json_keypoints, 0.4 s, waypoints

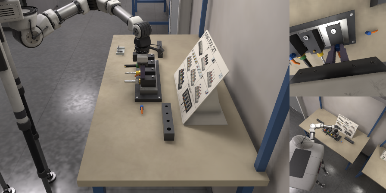R 690 -265 967, 0 0 -100, -43 -90 0, 15. Base. Camera 221 -1259 1610, 35 74 -57, 90 -44 0
{"arm": {"points": [689.5, -264.5, 1087.2, 697.0, -249.0, 967.2, 682.2, -280.5, 967.3]}, "base": [0.0, 0.0, 0.000]}

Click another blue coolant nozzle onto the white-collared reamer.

{"arm": {"points": [688.9, -264.9, 1088.2, 700.0, -241.9, 968.1, 677.7, -288.6, 968.2]}, "base": [0.2, 0.4, 0.000]}
